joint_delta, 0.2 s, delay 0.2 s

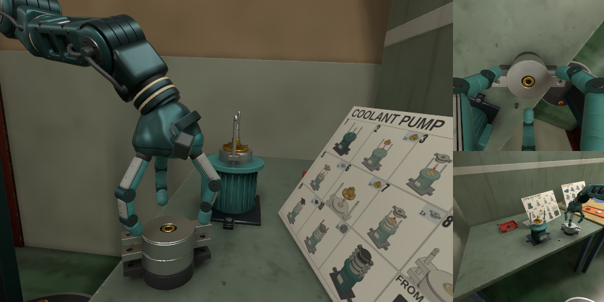R joints 33 21 62 23 -49 143, 495 -231 106, 0 0 -100, -99 11 0, 90, tips 0 -53 152, 46 27 152, -46 27 152. Torso joints 834. Base. Camera 580 -582 287, -1 97 -23, 100 2 5

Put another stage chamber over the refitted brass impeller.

R499522385535588452501t500500500i500500500m500500500 B500500500
